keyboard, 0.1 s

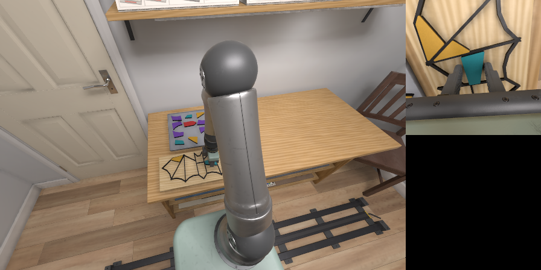R 44 692 402, 0 100 0, 11 0 -99, 37. Base. Head -14 50. Camera 726, 0 77 64, 100 0 0

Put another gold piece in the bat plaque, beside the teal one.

> r6 w4
